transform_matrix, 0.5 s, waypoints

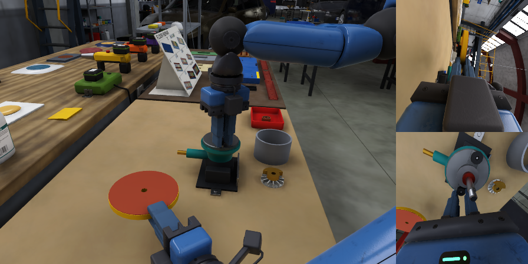R 495 -15 121, 0 0 -100, -67 -74 0, 17. L 523 230 95, 80 -59 0, 0 0 100, 10. Base. Camera 336 523 416, 34 -83 -44, -92 -39 1
right matrix: 0.740 -0.673 -0.004 0.495 -0.673 -0.740 0.003 -0.015 -0.005 0.000 -1.000 0.121; gripper: 0.017
left matrix: 0.593 -0.001 0.805 0.523 0.805 0.002 -0.593 0.230 -0.001 1.000 0.002 0.095; gripper: 0.010
base: 0.000 0.000 0.000

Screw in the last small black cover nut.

right matrix: -0.259 -0.966 0.000 0.505 -0.966 0.259 -0.002 -0.012 0.002 -0.001 -1.000 0.122; gripper: 0.012
left matrix: 0.593 -0.003 0.805 0.523 0.805 0.004 -0.593 0.230 -0.001 1.000 0.005 0.096; gripper: 0.000
